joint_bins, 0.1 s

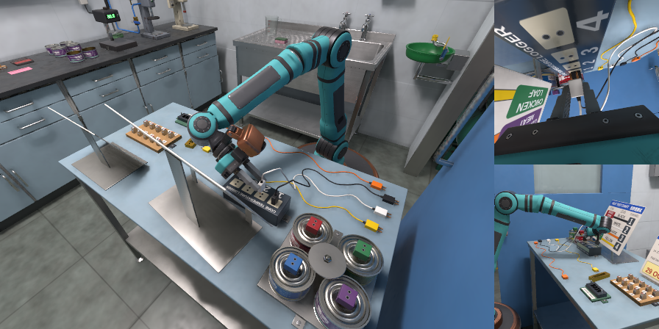R joints 1 17 91 56 96 -114, 759 167 105, -25 83 -50, -96 -29 0, 24. Base. Camera 1059 502 584, -45 -59 -67, -78 63 -2

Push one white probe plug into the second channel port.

128 128 129 128 128 127 0 128 128 128
